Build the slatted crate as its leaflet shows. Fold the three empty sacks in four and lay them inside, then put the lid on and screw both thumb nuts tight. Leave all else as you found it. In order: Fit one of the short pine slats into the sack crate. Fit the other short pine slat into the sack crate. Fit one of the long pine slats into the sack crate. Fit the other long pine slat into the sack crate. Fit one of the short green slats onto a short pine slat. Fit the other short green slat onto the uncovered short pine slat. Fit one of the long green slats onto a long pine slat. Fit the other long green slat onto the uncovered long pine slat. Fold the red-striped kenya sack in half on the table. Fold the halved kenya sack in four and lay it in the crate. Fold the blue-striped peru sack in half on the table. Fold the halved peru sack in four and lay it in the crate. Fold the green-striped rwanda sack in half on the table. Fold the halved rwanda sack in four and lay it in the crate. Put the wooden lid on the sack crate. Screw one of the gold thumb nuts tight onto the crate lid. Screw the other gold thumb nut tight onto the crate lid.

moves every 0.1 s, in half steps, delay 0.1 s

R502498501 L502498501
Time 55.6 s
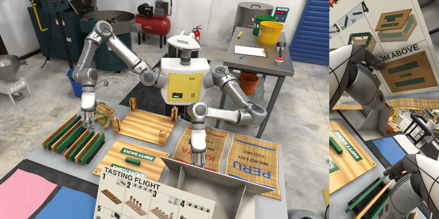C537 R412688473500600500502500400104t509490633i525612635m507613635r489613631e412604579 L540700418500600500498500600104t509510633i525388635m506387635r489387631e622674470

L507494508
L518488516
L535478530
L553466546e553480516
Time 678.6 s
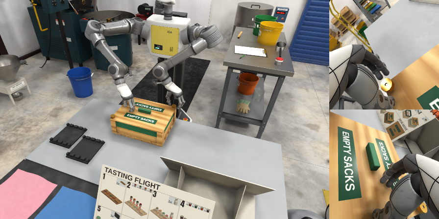C537 R452698517500600499552499415055t513515633i526586635m507587635r489543571e391610613 L521698523500600499409500542045t514480634i526419635m507419635r489457571e568596559

hold
Rt500500501 Lt500499500i500501500
Lt501495500i500504500m500504500
L496500505t501492500i500508500m500507500
Lt502490500i500510500m500510500
Lt502489500i500511500m500511500
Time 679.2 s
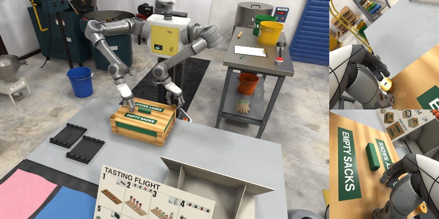C537 R452698517500600499552499415055t513515634i526586635m507587635r489543571e391610613 L521698523500600499409500542033t515474634i526425635m507424635r489457571e568596559

Lt500493498i499503499m500503499
Lt502480493i498510497m499508496r500499498
Lt504467486i497516494m499514493r500500497
L498500503t504464484i497519493m499516493r500500497
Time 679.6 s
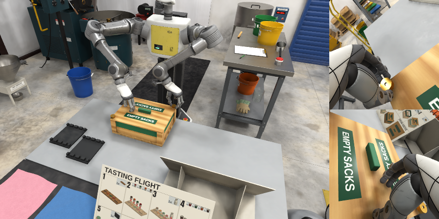C537 R452698517500600499552499415055t513515634i526586635m507587635r489543571e391610613 L521698523500600499409500542020t516466633i526430635m507431634r489456570e568596559

Lt504464484i497520493m499516494r500500497
Lt504462482i497522492m499517493r500500497
Lt505459479i497523491m500517492r500500497
Lt504460480i496522492m500516493r500499497
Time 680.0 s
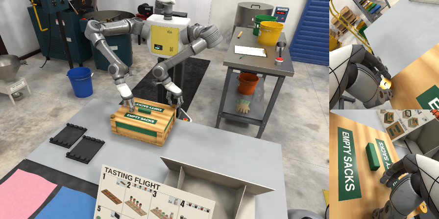C537 R452698518500600499552499415055t513515634i526586635m507587635r489543571e391610613 L521698523500600499409500542017t516466633i526432635m505434633r489456566e568596559

Lt504463483i496519493m500513494r500499497
L498500503500506500500t503466484i496518493m500512494r500499497
L498500503500516500500t502469486i497517493m501510495
L498500503500528500500t502471488i497516494m501509496r500499498
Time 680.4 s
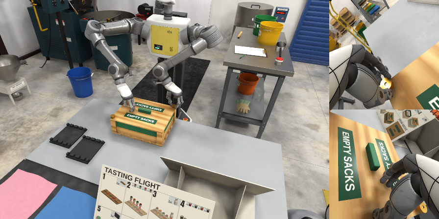C537 R452698518500600499552499415055t513515634i526586635m507587635r489543571e391610613 L521698523500600499411500545017t516466633i527431635m506434634r489455562e568596559

Rt500500499 L498500503500536500500t501472489i497515495
L498500503500542500500t501473489r500499499
L498500503500544500500t501473489m500509496
L496500505500544500500t501474490e524518498
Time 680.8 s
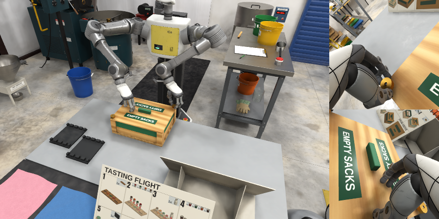C537 R452698518500600499553499415055t513515633i526586635m507587635r489543571e391611613 L521698523500600499426500567018t516466633i527431635m506433634r489454560e573595559

L496500505500542500500t501472489i496516494m500510496
Rt500500501 L496500505500542500500t501471488i496517494m500511495
L496500505500542500500t501471488
L496500505500536500500t501470487i497518493m500512495
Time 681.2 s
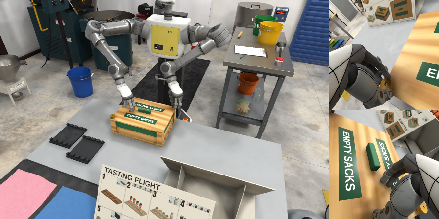C537 R452698517500600499553499415055t513515633i526586635m507587635r489543571e391611613 L522698523500600499447501585018t516466633i526431635m506433634r489454560e579594561

L496500505500526500500t501469487
L495500504500514500500t501469487i497519493
L494500505500506500500t501469487
Lt501469487
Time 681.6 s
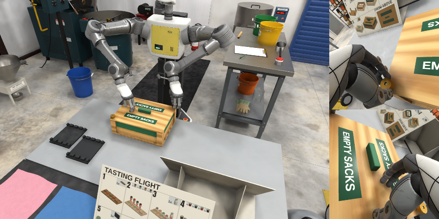C537 R452698517500600499553499415055t513515634i526586635m507587635r489543571e390610613 L522698523500600499465501594018t516465633i526431635m507433634r489454560e584595561

Lt501469487
Lt501470487
L495500504502504501500t501470487i497518493e501514496
L496500505502512501500t501470487
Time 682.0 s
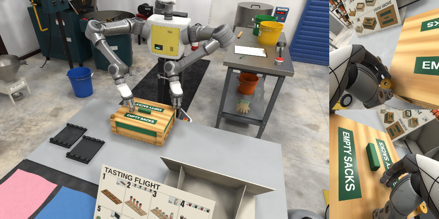C537 R452698517500600499553499415055t513515634i526586635m507587635r489543571e391610613 L522698523500600499466501594018t516465633i526431635m507433634r489454560e585595561

L496500505500522500500t501470487
L496500505500530500500t501470487
L496500505500536500500t500470487
L496500505500536500500t500470487
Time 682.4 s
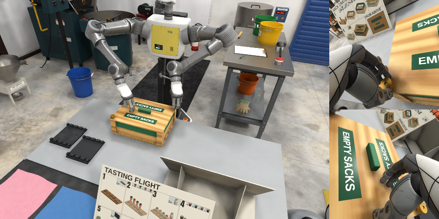C537 R452698517500600499553499415055t513515634i526586635m507587635r489543571e390610613 L522698523500600499483501599018t516465633i527431635m507433634r489454560e589595563

L498500506500536500500t500470487e528516506
L496500505500536500500t500470487
L496500505501536498500t500470487e532526504
L496500505500534500500t500470487e538538504
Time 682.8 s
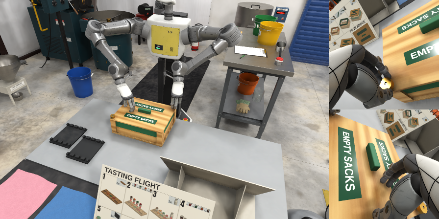C537 R452698517500600499553499415055t513515634i526586635m507587635r489543571e390611613 L522698523500600499510501600018t516465633i527431635m507433634r489454560e595595565

L496500505502534501500t500469487
L496500505502536501500t500469487
L496500505500530500500t500469487i496518493
L496500505500522500500t500470487
